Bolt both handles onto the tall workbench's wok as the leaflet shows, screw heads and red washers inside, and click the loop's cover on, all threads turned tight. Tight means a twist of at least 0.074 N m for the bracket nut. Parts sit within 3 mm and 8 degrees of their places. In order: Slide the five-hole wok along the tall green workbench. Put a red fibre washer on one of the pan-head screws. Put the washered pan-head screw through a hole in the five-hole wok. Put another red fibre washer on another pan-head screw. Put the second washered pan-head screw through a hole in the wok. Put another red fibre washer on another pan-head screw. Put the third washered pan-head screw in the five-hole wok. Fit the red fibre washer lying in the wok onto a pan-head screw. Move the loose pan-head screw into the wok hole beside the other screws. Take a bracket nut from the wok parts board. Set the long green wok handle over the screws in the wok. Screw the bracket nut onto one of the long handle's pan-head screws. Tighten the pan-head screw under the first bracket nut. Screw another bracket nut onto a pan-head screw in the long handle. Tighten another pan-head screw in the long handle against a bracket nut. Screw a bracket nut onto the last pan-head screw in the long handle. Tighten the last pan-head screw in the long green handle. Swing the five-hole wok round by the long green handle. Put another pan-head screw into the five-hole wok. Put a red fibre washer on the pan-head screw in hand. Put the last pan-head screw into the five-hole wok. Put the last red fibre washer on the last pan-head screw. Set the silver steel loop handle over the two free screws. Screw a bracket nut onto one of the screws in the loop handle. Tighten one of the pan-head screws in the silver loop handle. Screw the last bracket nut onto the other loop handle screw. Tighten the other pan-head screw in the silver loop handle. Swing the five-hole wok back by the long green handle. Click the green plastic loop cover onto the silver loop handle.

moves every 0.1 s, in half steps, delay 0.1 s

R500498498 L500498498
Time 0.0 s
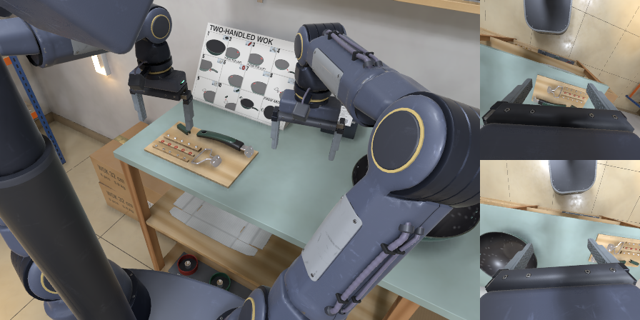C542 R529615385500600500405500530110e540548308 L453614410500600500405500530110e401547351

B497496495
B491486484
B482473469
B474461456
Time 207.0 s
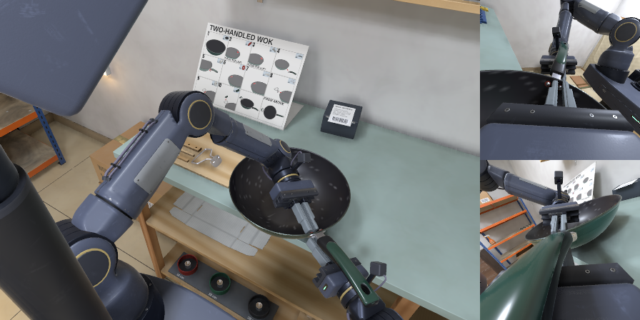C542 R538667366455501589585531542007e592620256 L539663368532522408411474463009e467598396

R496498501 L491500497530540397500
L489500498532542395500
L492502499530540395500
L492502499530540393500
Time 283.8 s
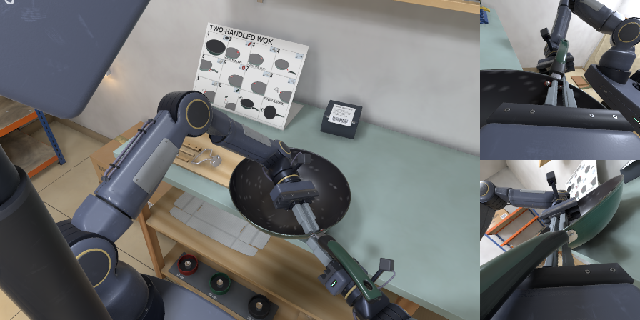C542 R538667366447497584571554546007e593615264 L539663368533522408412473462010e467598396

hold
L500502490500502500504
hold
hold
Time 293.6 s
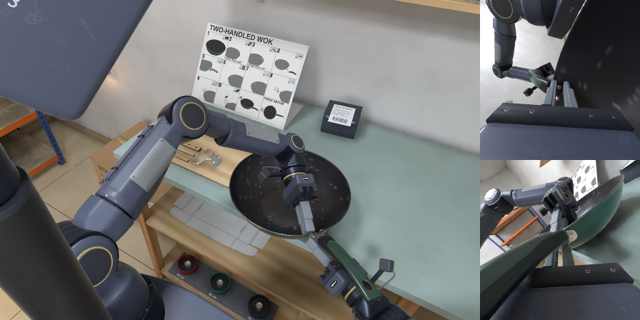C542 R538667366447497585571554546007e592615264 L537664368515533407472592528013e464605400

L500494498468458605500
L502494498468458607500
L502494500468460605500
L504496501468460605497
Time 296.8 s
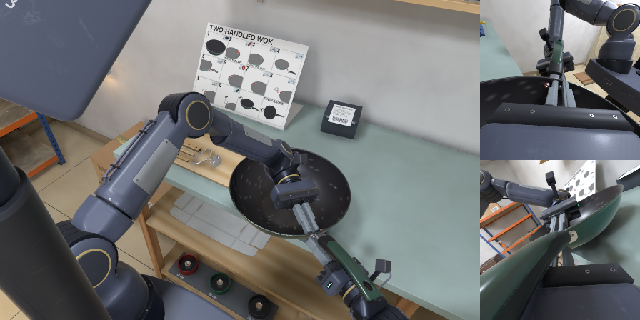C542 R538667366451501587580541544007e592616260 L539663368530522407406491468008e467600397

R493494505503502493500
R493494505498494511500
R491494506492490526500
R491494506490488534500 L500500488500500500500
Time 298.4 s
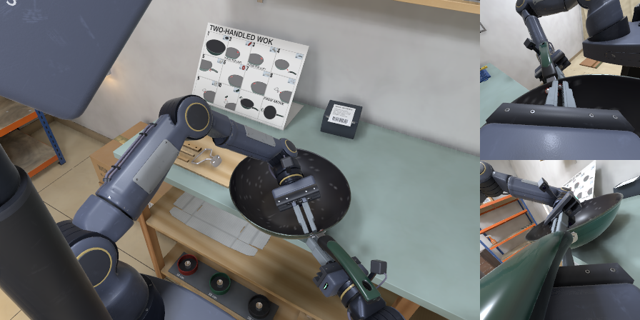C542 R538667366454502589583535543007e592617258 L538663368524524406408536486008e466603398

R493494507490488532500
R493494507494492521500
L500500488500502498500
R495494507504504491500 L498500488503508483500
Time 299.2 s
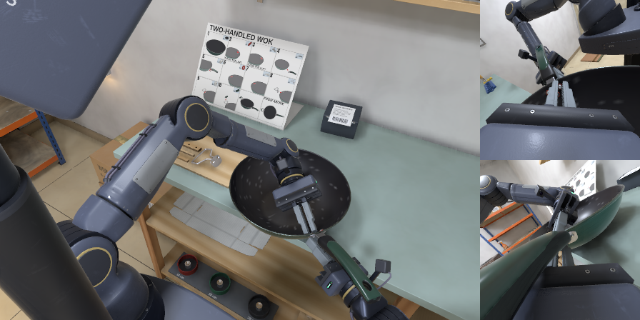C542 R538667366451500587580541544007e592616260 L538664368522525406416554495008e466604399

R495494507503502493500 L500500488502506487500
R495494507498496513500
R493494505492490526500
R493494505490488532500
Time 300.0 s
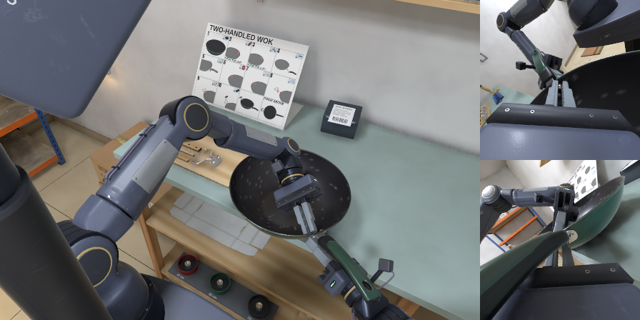C542 R538667366447497585571553546007e592615264 L538664368520526406423564501008e466604399

R496496509504504487500 L498500488503508483500
R496496509510510474500 L496502489508516466500
R497496509512514467500 L496502489512520455500
R497496509513512469500 L496502489511518457500
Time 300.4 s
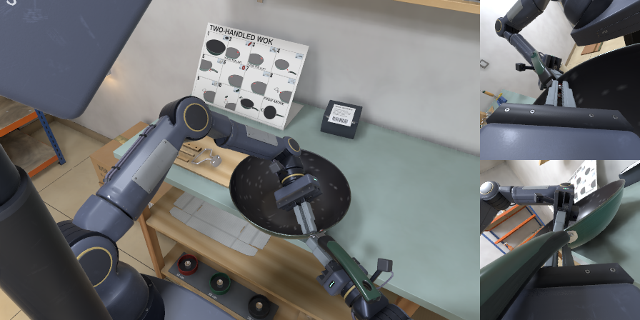C542 R538667366449500586576546545007e592616262 L538664368519527406430572507008e466605399

R497494507508508478500 L498502488507512470500
R495494507503502493500
R495494507498496511500
R493494505492490526500
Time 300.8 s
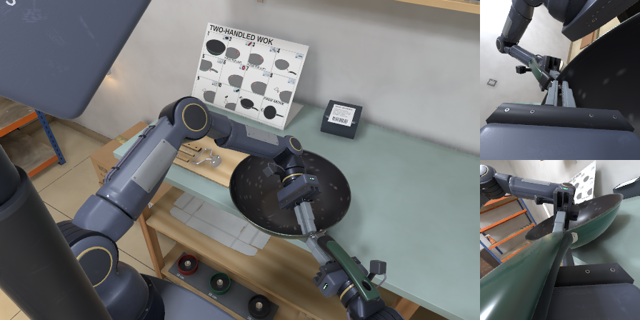C542 R538667366454502589585532543007e592618257 L538664368517529406447583516008e465605400

R493494505490488532500 L498502488500502500500
R493494505490488532500
R493494507494492521500
L498502488502502498500
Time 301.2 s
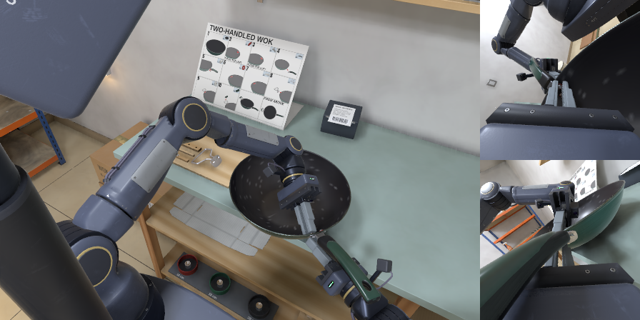C542 R538667366448498585573550546007e592615263 L538664368517529406447583516008e465605400

R496494509504504489500 L498502488505508483500
R497496509508510476500 L496504489510514466500
R497496509512512467500 L496504489513518457500
R497496509513512469500 L496504489513518459500
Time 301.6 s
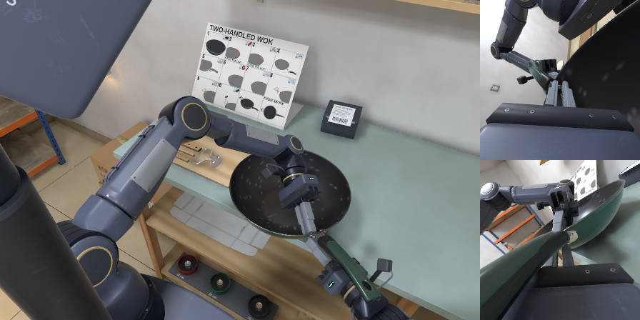C542 R538667366449500586576546545007e592615262 L538664368516531406458588521008e465605400

R497494507508508478500 L496504489507514472500
R495494507503502493500
R495494507498496511500
R495494507492492526500
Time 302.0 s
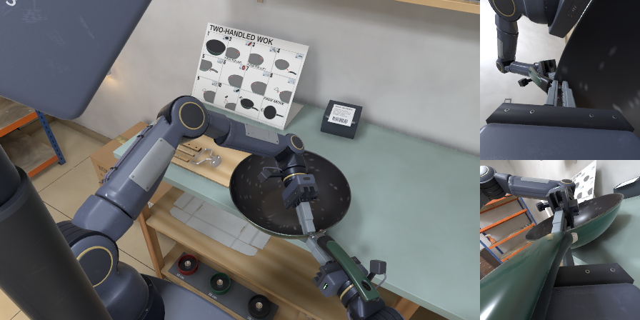C542 R538667366454502589584532543007e592618258 L538664368516533407478593529008e464606400

R495494507490488532500
R495494507490488532500
R495494507494492521500
L496502489502504498500
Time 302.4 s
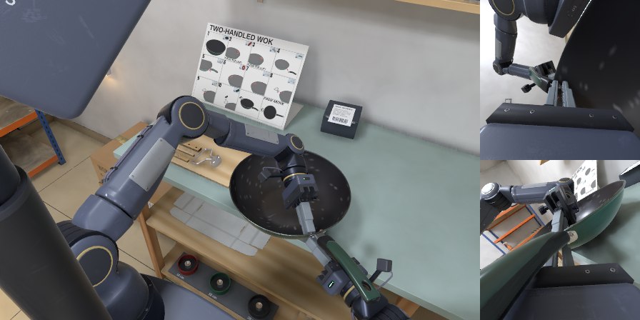C542 R538667366448499585573550546007e592615263 L538664368516533407478593529008e464606400

R495496507504504491500 L496504489505510483500
R497496509508510476500 L496504489510516468500
R497496509510512468500 L496506491513518459500
R497496509512512467500e498530468 L496506491513518459500
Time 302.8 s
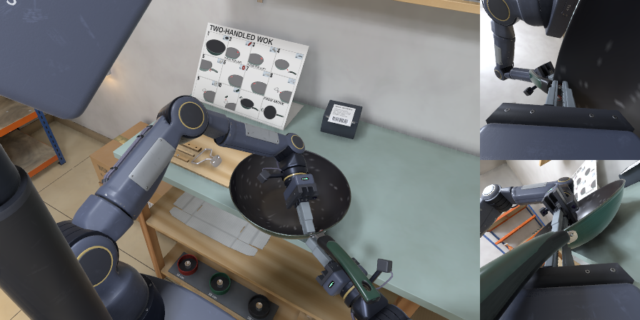C542 R538667366449499586576547545007e592615262 L538664368515535407490594534008e464606401

R497494507510508478500 L496506491507512472500
R497494507505502493500
R495494507498496511500
R495494505492492526500
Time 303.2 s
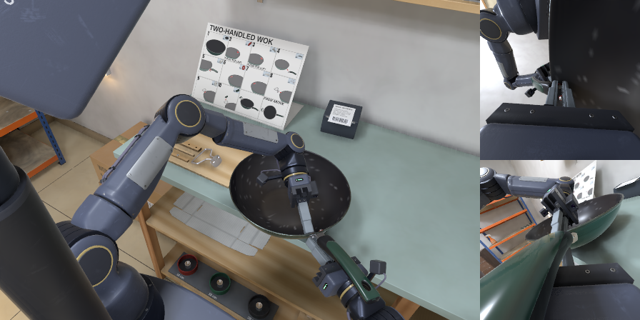C542 R538667366454502589584532543007e592619257 L537665368515537408511591539008e462606401

R493494505490488534500
R495494505490488532500
R495494507494492521500
R495494507
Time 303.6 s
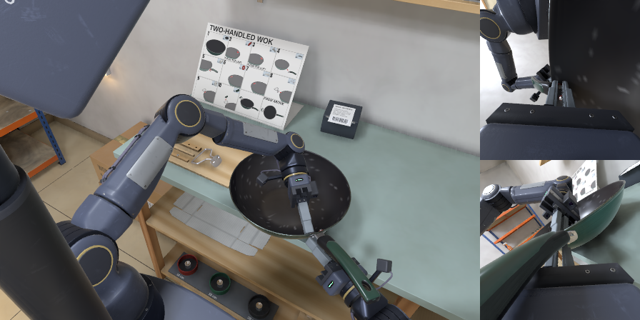C542 R538667366448498585573550546007e592615263 L538665368515537408511591539008e462606401

hold
hold
hold
hold
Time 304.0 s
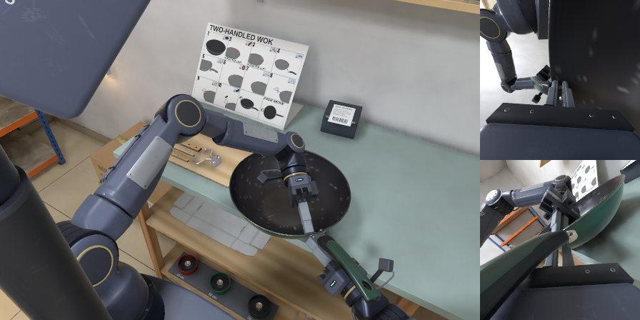C542 R538667366447497585571554546007e593615264 L538665368516537409511591539008e462606401

R496496503 L495502493
R498498498500500500510 L493502497500502500510
R500498498500500500503 L494500499500502500506
hold
R500498498
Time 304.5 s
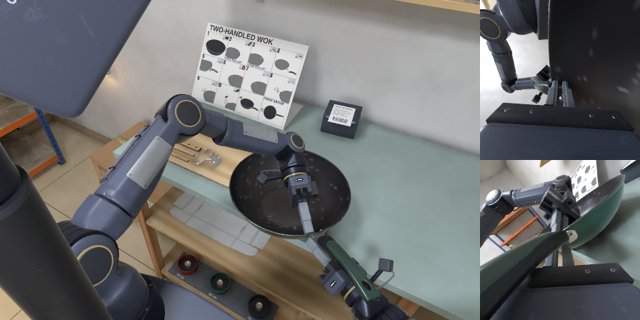C542 R538667366447497585571554546007e593615264 L537665368515537408511591539008e462606401

hold
hold
hold
hold
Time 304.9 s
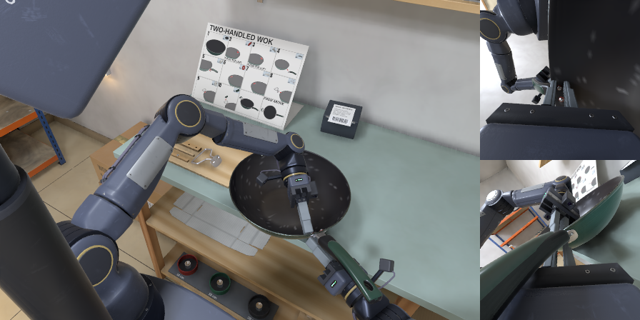C542 R538667366447497585571554546010e592615264 L537665368515537408511591539014e462606401

hold
hold
R497500496 L496498503
R499502494 L495496505
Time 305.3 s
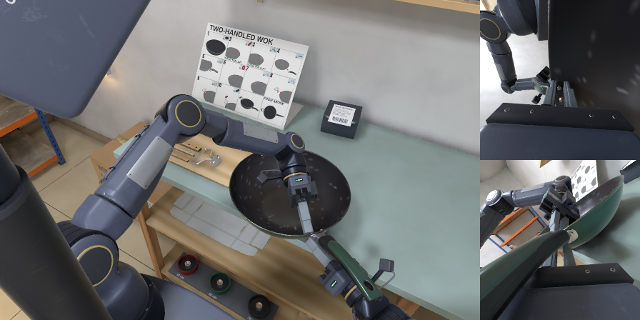C542 R538667366447497585571554546010e592615264 L537665368515537408511591539014e462606401

R499502492501502496500 L493496507499498506500
R499502494503502491500 L494494509497494515500
R499500496504504489500 L496492509491488530500
R500500498506506487500 L495492507487482541500
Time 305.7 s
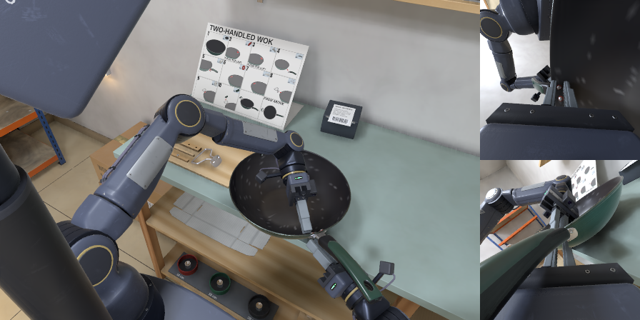C542 R538667364448498585572551546010e592615262 L536664369514537408506592538014e462606401

R499500496505506485500 L495492505485480550500
R499500494505506485500 L495492505483478552500
R502502487504504487500 L495492507483478554500
R506506477503504491500 L495492507483480552500
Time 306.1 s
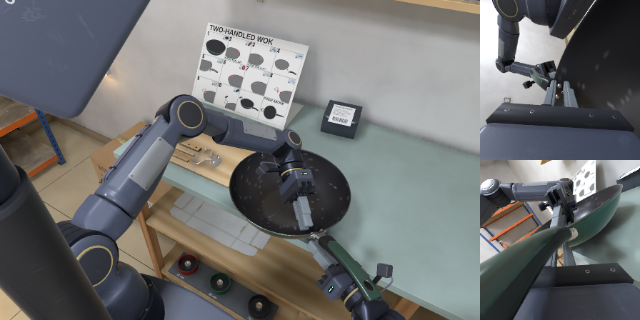C542 R539668364451500587579542545010e592616259 L536663371516532407471592527014e463605401

R508508466 L495484507485482550500
R513510459 L495472507486484545500
R515508461503500495500 L494444509491490530500
R523508467504504489500 L494418511495496517500
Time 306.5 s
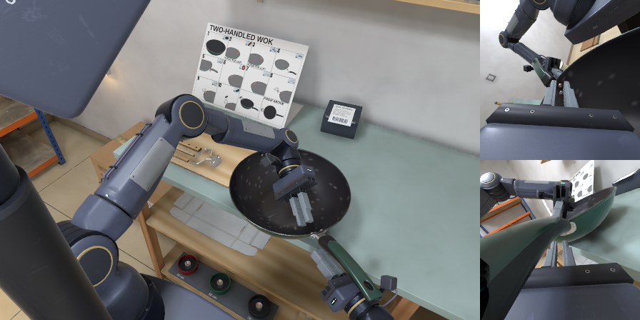C542 R541669358453500588581539544010e590615254 L536660373518527405438578511014e463604400

R534504486510510474500 L492400514
R547502504513516461500 L492396514
R556498516515516457500 L492412512
R561496522513516459500 L495434507
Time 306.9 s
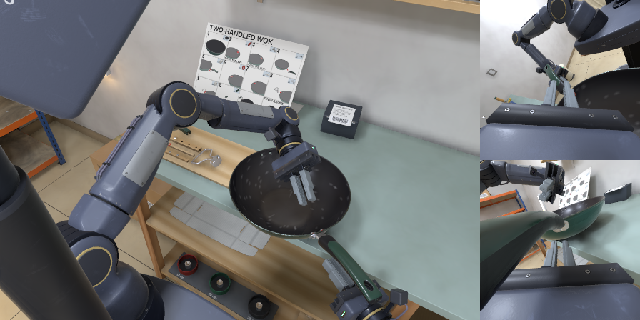C542 R548671354458502591589522540010e588614248 L535642375518527405432573508014e460595398

R563492521510510474500 L496468503
R563486523504506487506
R559474522501502496500 L496498501
R550462519
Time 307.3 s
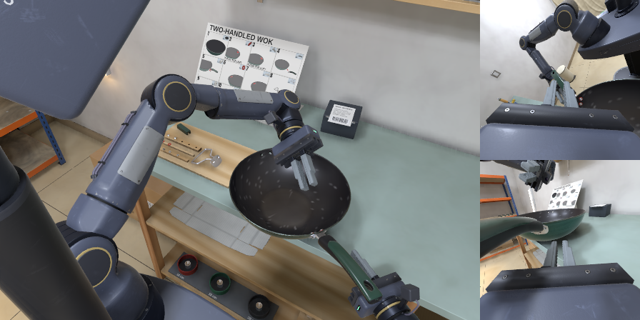C542 R561670359466503594594501534010e588613248 L534633376517527405432573508014e459591397

R535446512e491456508
R521432506e484444501
R515424505501500494500e479438498
R511430504500500488500
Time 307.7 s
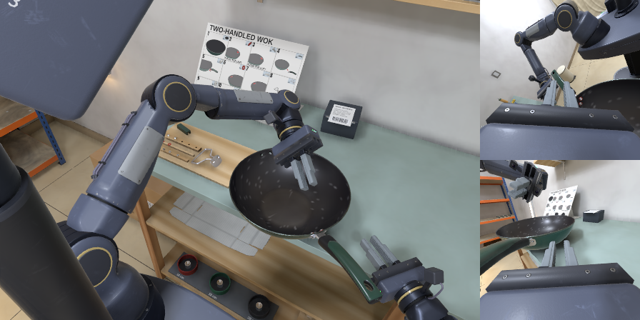C542 R570660362466503594594501534016e586603250 L534633377517527405432573508014e459591397

R507450503499500472500
R502470500500500455500
R500484500500498443500
R500490498499496439500
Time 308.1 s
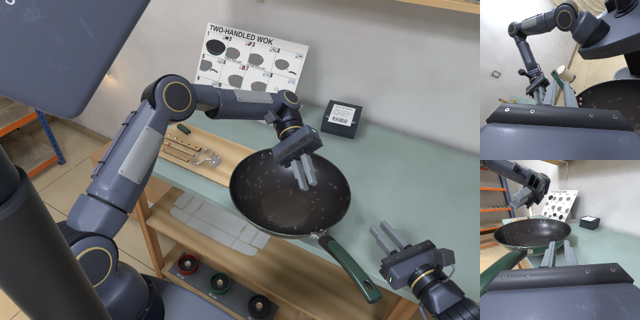C542 R572649363467510594593483534016e581591250 L534633377517527405432573508014e459591397

R498492498497492438500
R500494498497492438500
R500492498497488436500
R500492498495488438500
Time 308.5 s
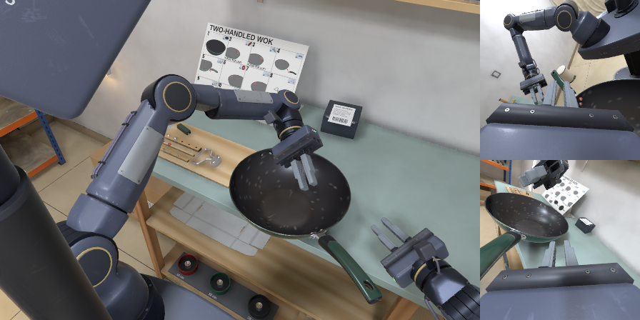C542 R572648363471524592575446538016e576583250 L534633377517527405432573508014e459591397

R498492498495486440500
R498492498495484440500
R500492498493482440500
R500492498493480440500
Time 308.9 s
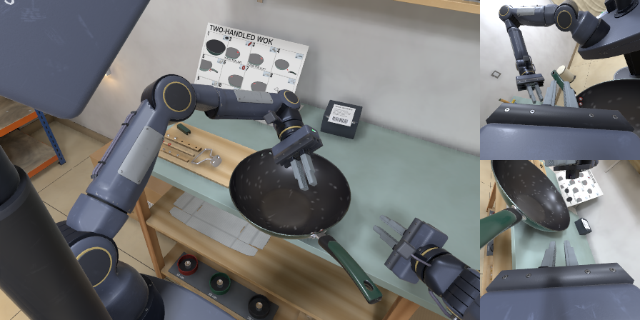C542 R572646362476539589541421546016e571575251 L534633377517527405432573508014e459591397

R500492498492478443500
R499492496492476443500
R499490496490474443500
R499490496490472445500
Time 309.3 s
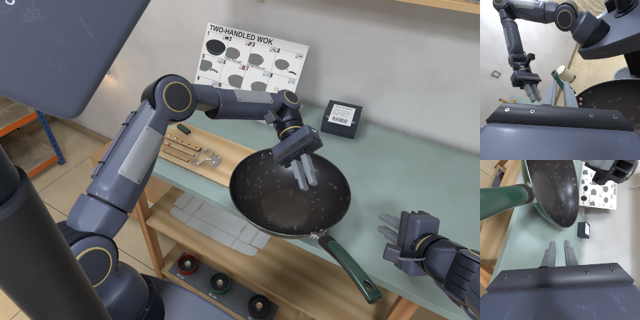C542 R573645362482552583498415553016e564566254 L534633377517527405432573508014e459591397

R500490498488470445500
R499492496488470447500
R499490496488468447500
R501490494487466448500
